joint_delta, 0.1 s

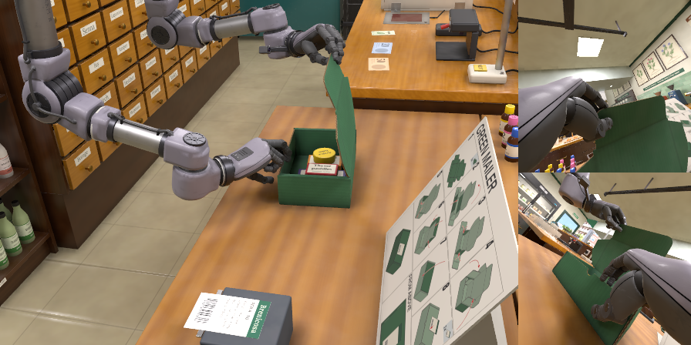R joints -11 -1 88 91 -50 -102, 405 -37 901, 46 56 -69, 44 53 73, 45, tips 15 17 124, 23 77 125, 5 77 125, -11 40 66, -27 37 60. L joints -9 8 111 98 -31 -67, 503 117 1104, 63 -64 -43, -51 8 -86, 0, tips 17 -42 121, 22 -59 125, 5 -49 123, -11 -40 62, -27 -37 56. Torso joints 641. Base. Camera 739 -1061 1504, -30 82 -49, 95 31 -6

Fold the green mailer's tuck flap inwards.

R498499498482504505485t500500500i498478495m500500500r500500500l500500500 L509535401805446190500t504471483i498520491m500516490r500499497l500500499 T499 B500500500
